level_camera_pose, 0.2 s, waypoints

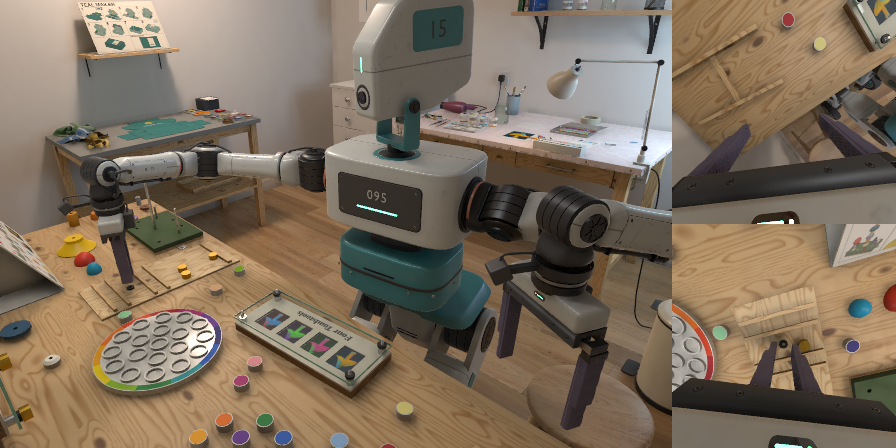R -518 572 954, 0 100 0, -35 0 94, 26. L 270 492 500, 0 100 1, -31 -2 95, 128. Base. Camera 617, -1 43 90, 100 3 0
R371643489500600500465500594026 L567623375500600501469498595128 B500500500

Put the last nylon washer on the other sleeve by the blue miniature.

R371644488
